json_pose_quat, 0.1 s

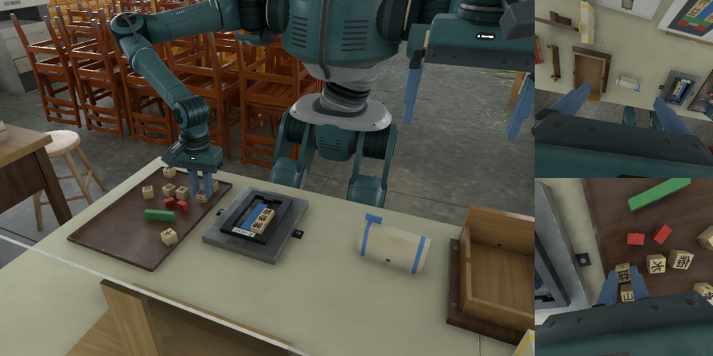R 375 -218 31, 0 0 -100, 12 -99 0, 23. L 482 282 346, 0 0 -100, 0 -100 0, 110. Base. Camera 967 240 538, -76 -36 -54, -42 91 -2
{"right": {"position": [0.375, -0.218, 0.031], "rotation": [0.001, 0.998, 0.058, 0.000], "gripper": 0.023}, "left": {"position": [0.482, 0.282, 0.346], "rotation": [0.000, 1.000, 0.000, 0.000], "gripper": 0.110}, "base": [0.000, 0.000, 0.000]}

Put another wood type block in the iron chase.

{"right": {"position": [0.375, -0.218, 0.045], "gripper": 0.013}}
